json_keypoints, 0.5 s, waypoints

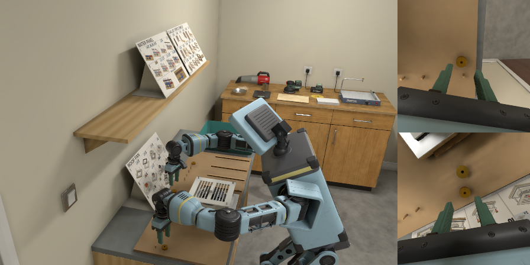R 654 -145 87, 0 1 -100, 41 91 1, 43. L 612 306 86, 0 2 -100, 39 92 2, 43. Base. Camera 330 1455 1141, 11 -90 -42, -99 -12 2
{"right": {"points": [653.2, -145.7, 206.9, 641.0, -173.2, 86.6, 666.5, -116.2, 87.2]}, "left": {"points": [611.9, 304.1, 206.1, 623.9, 335.4, 86.7, 599.5, 277.2, 85.6]}, "base": [0.0, 0.0, 0.000]}

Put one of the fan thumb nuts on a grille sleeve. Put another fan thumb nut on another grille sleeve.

{"right": {"points": [650.4, -142.0, 153.1, 638.5, -169.5, 32.8, 663.9, -112.3, 33.5]}, "left": {"points": [609.9, 298.3, 151.6, 622.3, 329.5, 32.2, 597.9, 271.4, 31.1]}}
